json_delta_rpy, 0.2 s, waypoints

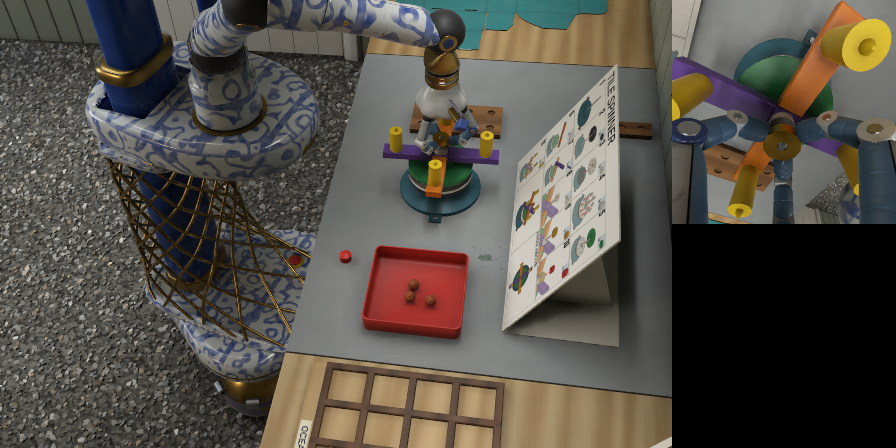R 527 26 118, 0 -1 -100, -96 -27 1, 25, tips 0 -22 131, 17 9 131, -18 9 131. Base. Camera 983 -1106 1228, -36 58 -73, 89 46 -7

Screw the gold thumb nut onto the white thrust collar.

{"arm": {"position": {"x": -0.1, "y": 0.2, "z": -4.1}, "grip": 0.07, "thumb": {"thumb_x": 0.0, "thumb_y": 9.7, "thumb_z": -5.6}, "index": {"index_x": -12.9, "index_y": -7.5, "index_z": -8.3}, "middle": {"middle_x": 12.9, "middle_y": -6.5, "middle_z": -8.2}}}
